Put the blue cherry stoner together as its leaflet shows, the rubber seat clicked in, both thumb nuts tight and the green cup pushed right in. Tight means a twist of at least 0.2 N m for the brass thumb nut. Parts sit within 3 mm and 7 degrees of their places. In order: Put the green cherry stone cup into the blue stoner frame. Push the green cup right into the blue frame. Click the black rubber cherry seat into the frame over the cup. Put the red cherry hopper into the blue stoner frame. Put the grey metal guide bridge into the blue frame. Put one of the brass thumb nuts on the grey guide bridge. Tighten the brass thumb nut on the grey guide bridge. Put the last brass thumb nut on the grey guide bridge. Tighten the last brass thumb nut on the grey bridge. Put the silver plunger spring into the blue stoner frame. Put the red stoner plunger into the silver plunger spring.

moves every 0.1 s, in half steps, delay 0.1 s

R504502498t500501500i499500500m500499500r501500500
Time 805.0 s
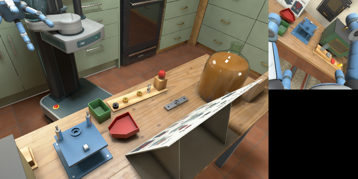C542 R407573405557542430420509441160t500407658i593500658m500593658r407500658e378513507

R512510497504500504500t500512500i488500500m500488500r512500500
R527522495507502513500e499504524
R547538491509504523500t500511499i489500499m500489499r511500499e489506529
R562548489513506532500t500511499i490500499m500490499r510500499e476508519
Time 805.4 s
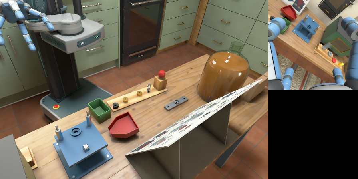C542 R414578404551552431419503442140t500421657i580500658m500580658r420500658e377514509

R574558484516508536500t500512500i489500500m500489500r511500500e465506488
R583564481516508538500t500513500i488500500m500488500r512500500e472498447
R587568482516508538500t500513500i488500500m500488500r512500500e497492415
R589568482516506536500t500512500i488500500m500488500r512500500e537490404
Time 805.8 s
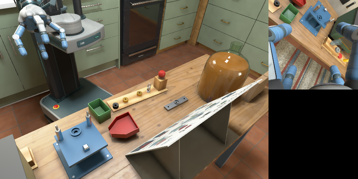C542 R430592400532571437417489445109t500438657i566500658m500566658r434500658e375513496

R589572480517504530500t500512500i488500500m500488500r512500500
R587574482515502524500t500512500i488500500m500488500r512500500
R587574478511496509500t500510500i488500500m500488500r512500500
R583576477503490490500t500505500i490500500m500490500r510500500
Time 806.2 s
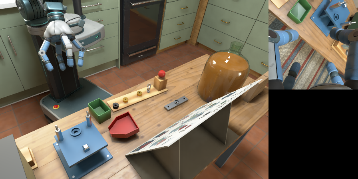C542 R448607396524580444419484443082t500451657i552500658m500552658r448500658e393514474

R575574478500488478500t500503500i495500500m500495500r505500500
R569572480501488474500t500502500i497500500m500497500r503500500
R559562478500490478500t500507499i492500498m500492498r508500498
R545552479502492484500t500501500i498500500m500498500r502500500
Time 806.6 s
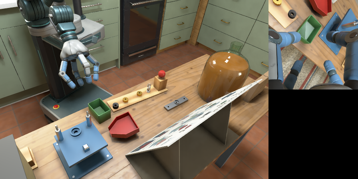C542 R460619392538576447422495438073t500455657i547500657m500547657r453500657e405518461

R530534483503494490500t500498500
R513516491503496494500
hold
Rr499500500
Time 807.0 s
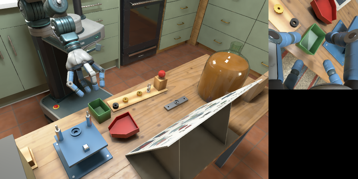C542 R464623391543574449424500435074t500453657i546500658m500546658r454500658e407521457

hold
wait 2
R502504496
R504506496
hold
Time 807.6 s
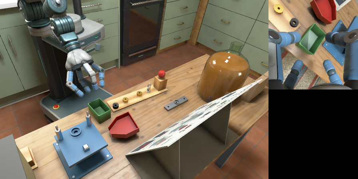C542 R464624390543574449424500435074t500453657i546500658m500546658r453500658e407521456

hold
hold
R503524494
R505546489
R512560483
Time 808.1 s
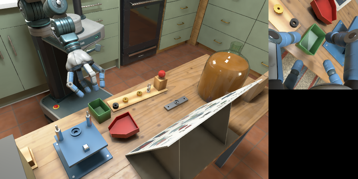C542 R464626390543574449424500435074t500453657i546500658m500546658r453500658e410523453

R516562480i499500500m500499500r501500500
R518556480t500504500i494500499m500494499r506500499
R514544481t500503500i498500500m500498500r502500500
R509524489t500504500i493500499m500493499r507500499
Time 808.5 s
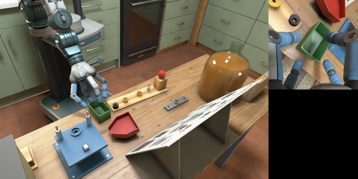C542 R467638386543574449424500435070t500455657i544500657m500544657r456500657e417530445

Rt500500501i501500500m500501500r499500500
Rt500499500
Rt500505500i496500500m500496500r504500500
Ri496500500m500496500r504500500
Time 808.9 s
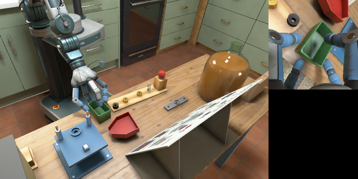C542 R468639385543574449424500435063t500459658i541500657m500541657r459500657e418530445

Rt500505500i496500500m500496500r504500500
Rt500505500i496500500m500496500r504500500
Ri496500500m500496500r504500500
Rt500501500i500500501m500500501r500500501
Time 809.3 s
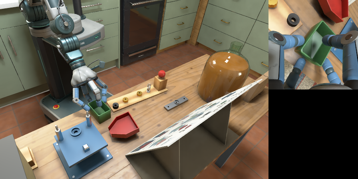C542 R468639385543574449424500435055t500463658i537500657m500538657r463500657e418530445

Rt500506497i491500497m500490497r509500497
Rt500513495i482500493m500480492r518500493
Ri482500493m500479492r518500493
Ri491500496m500481493r510500496
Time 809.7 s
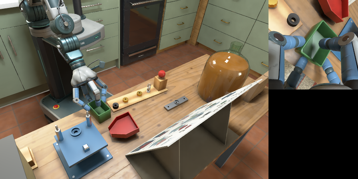C542 R468639385543574449424500435052t500465657i520500651m500536657r470500655e418530445

Rt500510497i499500500m500484494r506500498
Rt500508497i504500502m500486495r504500499
Rt500508498i505500503m501487496r502500500
Rt500507498i505500502m501488496r502500500
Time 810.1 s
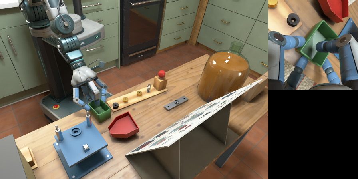C542 R468639385543574449424500435053t500465657i523500653m500536657r469500655e418530445

Rm501489496r502500500
Rt500507498i503500501m501489497r501500500
R500494498500502500500m502489497
R496478498498502502500m502489496
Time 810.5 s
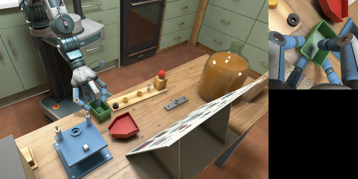C542 R468639385543574449423500436053t500464657i526500654m500537657r469500656e417530445

R481462492495508506500m502488496
R458456483491514509500m502489496
R437464473489520513500m502489496
R416482460489524513500m502489496r501500500
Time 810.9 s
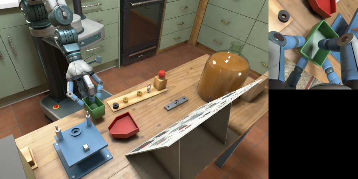C542 R459630382534574441418492443053t500464657i527500654m500537657r469500656e413524451

R413502450493522505500m502488496
R420520441505516494500m502488496
R446528440510508487500m503488496e443520471
R478528445510504487500m503488496
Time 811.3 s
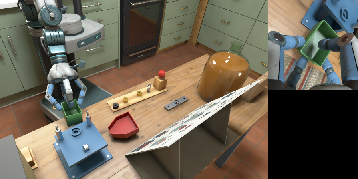C542 R442633370528574439412496453053t500464657i527500654m500537657r469500656e406527446

R498520462507502491500m503488496
R506512481m503488496
Rm503488496
Rm503488496r500501500
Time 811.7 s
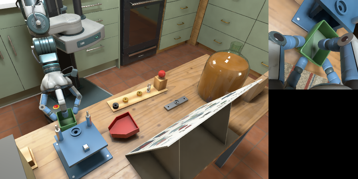C542 R442635366530575441411499454053t500464657i527500654m500537657r469500656e405530442

Rm503488496
R502504496502500500500m503488496
R511506489510502503500m503488496
R518510480515504506500m503488496
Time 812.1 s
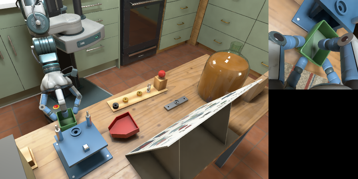C542 R444635365529577444411500455053t500464657i527500654m500537657r468500656e406530441

R521512476m503488496
R519510478m503488496
R516506482502500500500m503488496r499500500
R514504485m503488496
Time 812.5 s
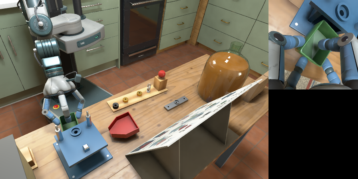C542 R446637361527580446410501455053t500464657i527500654m500537657r468500656e409532437

R515502490m503488496
R515502494498498500500i499500500m503487496
R507504489498488500500i499500499m503487495r501501500
R498504480500478500500m503486495
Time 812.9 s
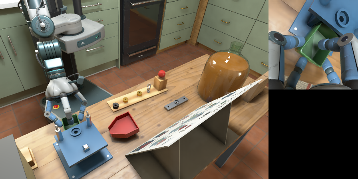C542 R449637360529580447412501453053t500464657i526500654m500536657r467500656e410533436

R497506470500476500500t500508498m503487496
R502506464498478498500t500509497i499500499m504487496r503500499
R505506470t500510497i497500499r511500496
Rt500512496i496500498m500485495r514500495
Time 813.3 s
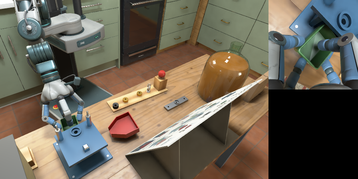C542 R447638358536581453419502441053t500464657i524500653m500536656r465500655e405535432

R509504475494498499500t500513496i494500498m500482494r517500495
hold
hold
R501498490494500497500
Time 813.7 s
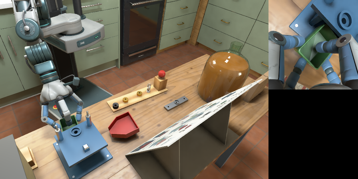C542 R447638358536581453419502441053t500464657i519500651m500535656r465500655e405535432

R492494503494504497500
R490494517496510500500t500512496i501500500m500483494r515500495
R491496529498518500500t500511497i502500501m500483495r513500496
R493500529498520500500t500510497i503500502m500485495r510500497
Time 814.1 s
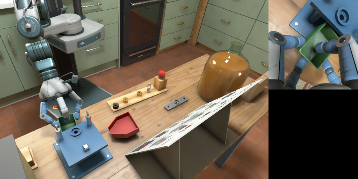C542 R445636362532580449415501447053t500464657i520500651m500536656r467500655e405532436

R493500523500518500500t500509497i504500501r509500497
R498502514500512502500t500508497i503500501m500486495
Rt500508498i503500501m500487496r508500498
Rm500486496
